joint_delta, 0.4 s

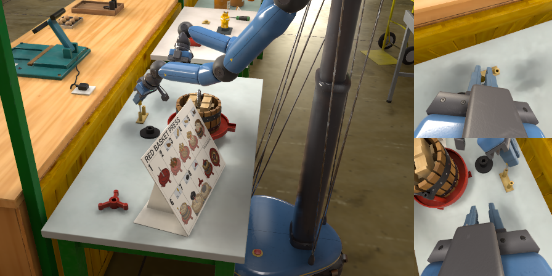R joints 16 14 86 38 -101 -88, 528 -204 925, 11 60 -80, 98 -18 0, 28. L joints -26 30 51 4 -44 -7, 665 -76 867, 52 -30 -80, -50 -86 0, 13. Torso joints 765. Base. Camera 136 1609 1761, 11 -84 -53, -99 -15 3

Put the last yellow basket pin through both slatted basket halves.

R500499501500500500500 L497430731541332431487 B500500500
